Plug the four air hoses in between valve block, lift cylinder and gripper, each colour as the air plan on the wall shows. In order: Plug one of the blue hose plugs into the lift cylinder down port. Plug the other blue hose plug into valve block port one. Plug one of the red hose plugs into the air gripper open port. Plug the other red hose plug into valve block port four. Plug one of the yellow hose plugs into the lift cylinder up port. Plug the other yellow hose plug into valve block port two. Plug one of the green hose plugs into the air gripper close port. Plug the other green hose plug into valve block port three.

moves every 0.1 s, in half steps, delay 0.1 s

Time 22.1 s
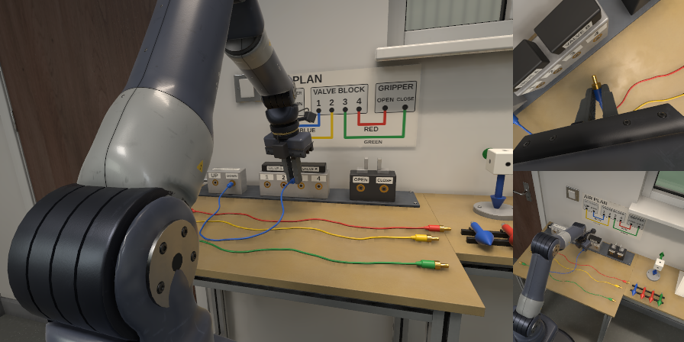C515 R518557443514597520581500442013e485457363

R410534550498464501500
R438544551501472502500
R469536542501486502500
R492520532501494502500
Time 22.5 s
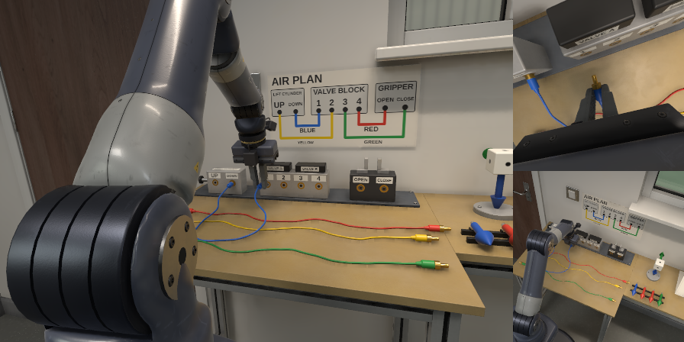C515 R498564454508597522595499467013e479462370

R501508517
hold
hold
hold
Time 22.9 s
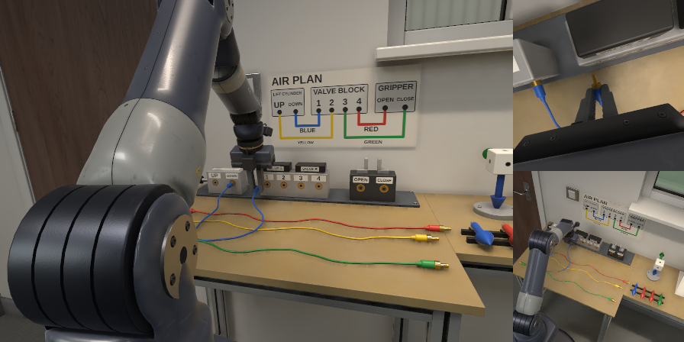C515 R497567459507597522595500470013e479466374

hold
hold
R503498498
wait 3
R503498498
R507498499
